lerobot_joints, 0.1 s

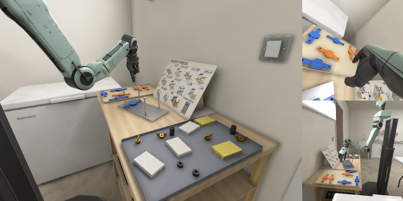R joints -29 19 101 19 -88 -39, 548 345 151, 10 -5 -99, 34 94 -2, 41, tips 19 15 148, 19 97 150, 8 53 90, -13 49 80. Torso joints 750. Base. Camera 247 -593 373, 39 84 -37, 90 -42 -2
{"j1.pos": -29.1, "j2.pos": 19.1, "j3.pos": 101.3, "j4.pos": 18.8, "j5.pos": -88.4, "j6.pos": -38.6, "grip.pos": 36, "thumb_x.pos": 19.0, "thumb_y.pos": 14.5, "thumb_z.pos": 148.5, "index_x.pos": 19.2, "index_y.pos": 96.8, "index_z.pos": 149.9, "middle_x.pos": 8.3, "middle_y.pos": 52.6, "middle_z.pos": 89.7, "ring_x.pos": -13.4, "ring_y.pos": 48.5, "ring_z.pos": 79.9, "t1.pos": 750.4, "forward.pos": 0.0, "left.pos": 0.0, "turn_left.pos": 0.0}

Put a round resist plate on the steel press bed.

{"j1.pos": -35.3, "j2.pos": 23.0, "j3.pos": 94.1, "j4.pos": 7.7, "j5.pos": -80.7, "j6.pos": -20.1, "grip.pos": 36, "thumb_x.pos": 18.9, "thumb_y.pos": 14.6, "thumb_z.pos": 148.5, "index_x.pos": 19.2, "index_y.pos": 96.8, "index_z.pos": 149.9, "middle_x.pos": 8.3, "middle_y.pos": 52.6, "middle_z.pos": 89.0, "ring_x.pos": -13.4, "ring_y.pos": 48.5, "ring_z.pos": 80.0, "t1.pos": 750.4, "forward.pos": 0.0, "left.pos": 0.0, "turn_left.pos": 0.0}
